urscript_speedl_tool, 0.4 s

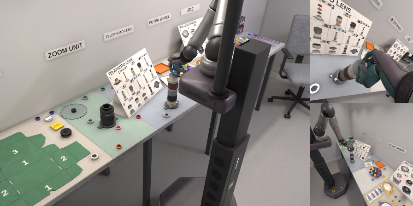R 142 837 1505, -1 100 5, -43 -5 90, 9, tips 17 30 105, 18 62 107, 6 45 62, -10 43 56, -22 42 51. Base. Camera 1056, 2 57 82, 100 -3 0

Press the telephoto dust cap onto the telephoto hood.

speedl(in_tool([-0.001, 0.009, -0.105, 0.00, 0.00, -0.01]), a=5)
rq_move(156)
set_thumb([-0.008, -0.038, 0.002])
set_index([-0.007, 0.045, -0.002])
set_middle([0.000, -0.001, 0.017])
set_ring([0.000, -0.005, 0.016])
set_little([0.000, -0.005, 0.012])
set_base([0.000, 0.000, 0.000])
